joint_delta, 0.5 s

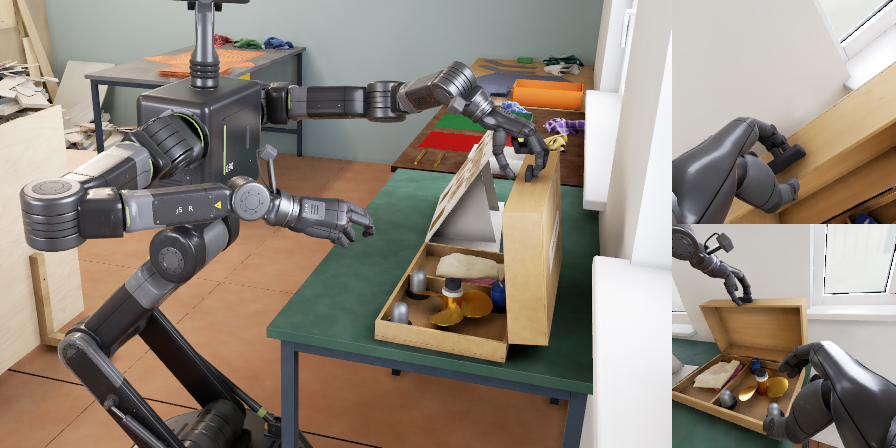R joints 139 95 -139 134 77 -23 56, 402 -220 1041, 18 71 -68, 97 0 26, 60, tips 15 9 124, 24 84 125, 6 84 125, -10 40 66, -21 39 59. L joints 95 11 -71 64 44 -74 50, 691 31 1116, 26 0 -97, -96 2 -26, 33, tips 15 -26 123, 23 -74 125, 6 -74 124, -10 -40 63, -21 -39 57. Torso joints 283. Base. Camera 773 -1472 1556, -28 89 -36, 95 31 2

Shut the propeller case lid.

R500500500500499500500499t500500500m500500500r500500500l500500500 L507514492532520479515498t500500500i500500500m500500500r500500495l500499497
